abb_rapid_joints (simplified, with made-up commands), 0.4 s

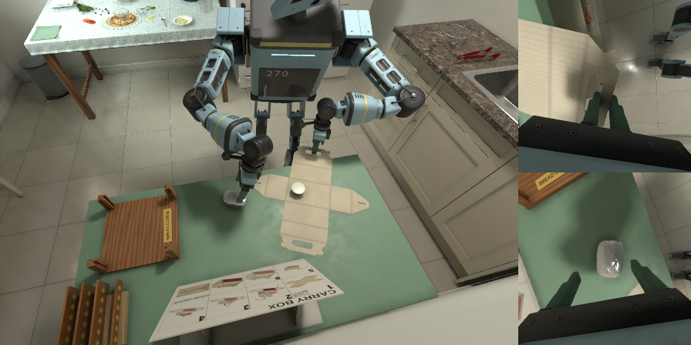R joints 98 22 -73 74 -126 104 132, 619 -203 87, 15 -31 -94, -99 -7 -14, 90. L joints 95 40 -98 132 -125 83 -7, 357 125 -2, 20 -5 -98, -95 22 -21, 17. Torso joints 442. Base. Camera 1087 -153 873, -57 2 -82, 1 100 2
T_ROB_R: MoveAbsJ [97.5,21.9,-72.8,73.7,-125.9,104.0,132.2], v10, fine, tool0;
T_ROB_R: g_MoveTo 89.9;
T_ROB_L: MoveAbsJ [94.7,39.6,-98.3,132.5,-125.4,83.5,-6.7], v10, fine, tool0;
T_ROB_L: g_MoveTo 16.9;
Set_torso [442.5];
Set_base [0.0,0.0,0.0];

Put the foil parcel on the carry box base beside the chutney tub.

T_ROB_R: MoveAbsJ [97.6,21.9,-72.4,72.8,-125.7,104.4,132.9], v20, fine, tool0;
T_ROB_L: g_MoveTo 14.0;
Set_base [-0.1,0.1,0.0];
